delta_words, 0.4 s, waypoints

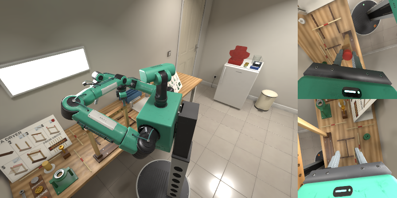R -460 659 885, -28 90 -33, -75 0 66, 50. L -210 655 846, 0 100 0, 32 0 -95, 29. Base. Camera 1865, -1 59 81, 100 2 0

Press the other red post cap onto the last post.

R right 0 tipaway 0 L down 1 tipaway 0 open 21 B500500500
